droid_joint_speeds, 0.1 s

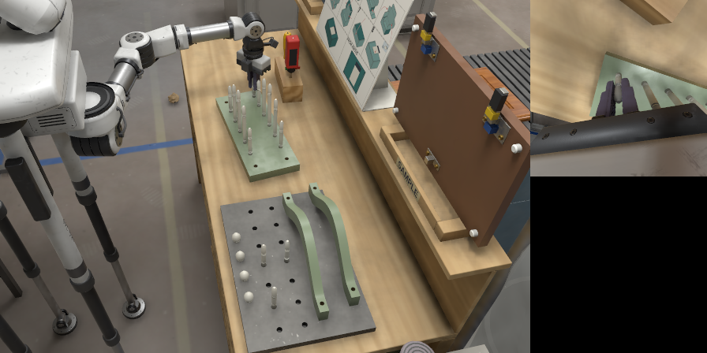R joints -78 91 90 73 89 91 146, 707 407 79, 0 0 -100, 62 -78 0, 11. Torso joints 631. Camera 448 -966 1079, 15 68 -72, 98 -21 0

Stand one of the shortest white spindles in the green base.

[0.00, 0.00, 0.00, 0.00, 0.00, 0.00, 0.00, 0.75, 0.000]
